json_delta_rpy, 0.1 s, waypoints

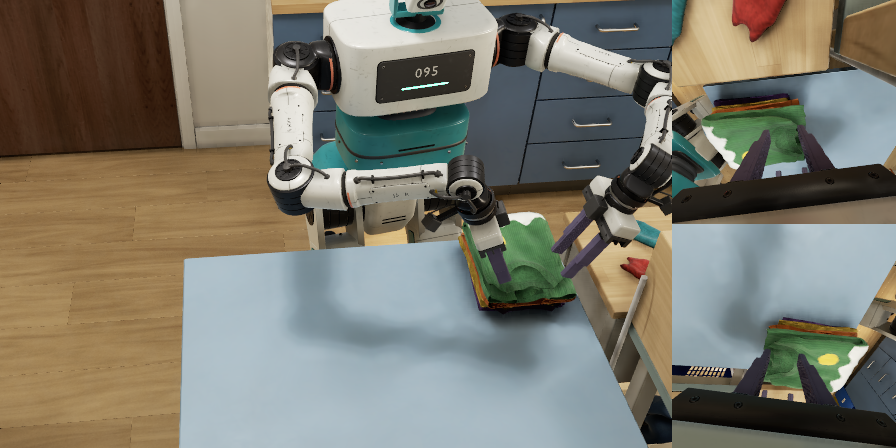R 471 47 948, -3 40 -92, -98 16 11, 50. L 491 174 946, -16 -37 -92, 98 -16 -11, 50. Base. Camera 1465 -588 2037, -72 22 -66, 28 96 2

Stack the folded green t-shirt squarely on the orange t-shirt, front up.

{"right": {"position": {"x": -6.9, "y": -7.7, "z": 23.1}, "rotation": {"roll": 0.1, "pitch": 0.2, "yaw": 0.0}, "grip": 0.43}, "left": {"position": {"x": -8.8, "y": 4.8, "z": 23.1}, "grip": 0.43}, "base": {"forward": -0.7, "left": 0.0, "turn_left": 0.0}}
